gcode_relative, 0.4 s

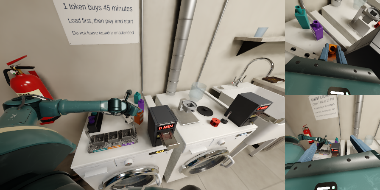R 253 -239 536, 59 80 -7, 81 -59 6, 110. L 516 255 164, 74 -21 -64, -27 -96 0, 23. Base. Head 25 34. Camera 113 40 591, 75 35 -57, 42 -91 0

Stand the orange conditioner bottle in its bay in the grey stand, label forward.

T2 G91 G1 X0.4 Y-0.3 Z-0.1 A0.1 B-0.2 C0.0 S12.4
M100 (base) -49.3 -39.6 0.2
